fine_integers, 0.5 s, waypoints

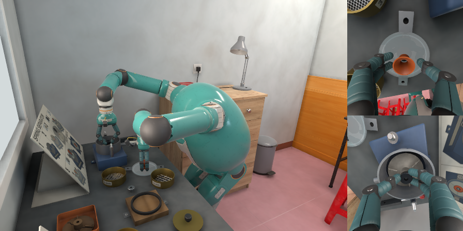R 497 -18 882, 0 0 -100, 100 -7 0, 15, tips 0 -16 144, 12 14 145, -12 17 146. L 347 116 807, -1 0 -100, -19 -98 0, 50, tips 0 34 145, 12 -33 146, -12 -33 147. Base. Camera 500 985 1348, -30 -90 -33, -95 31 2
49659,-1790,88182,-22950,-21426,-70,1493,0,-1646,14390,1152,1426,14522,-1151,1690,14593,34677,11637,80686,-31269,2970,92,4964,0,3409,14545,1151,-3264,14647,-1152,-3265,14660,0,0,0

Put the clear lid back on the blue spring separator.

49714,-2004,88284,-23035,-21340,-38,2338,0,-2153,14449,1151,1891,14592,-1152,2170,14658,34664,11620,80692,-31226,3104,-9,4984,0,3421,14541,1152,-3282,14644,-1152,-3178,14654,-66,-7,-1
